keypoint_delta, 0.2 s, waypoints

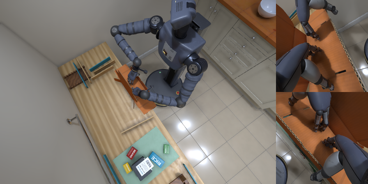R -81 1165 514, 13 98 17, -62 21 -76, 96, tips 16 -8 123, 21 106 124, 4 105 125, -13 106 122, -28 104 102. L -51 1178 371, 2 100 -5, 69 -5 -72, 96, tips 15 12 123, 21 -106 124, 3 -121 122, -12 -106 122, -28 -103 103. Base. Camera 1995, -5 95 31, 100 5 0

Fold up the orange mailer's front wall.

R494510498504494505506501505t498501500m501512498r500499500l500500500 L494514503510491495517505488t501500500i500500500m501511504r500500500l500499499 B500500500
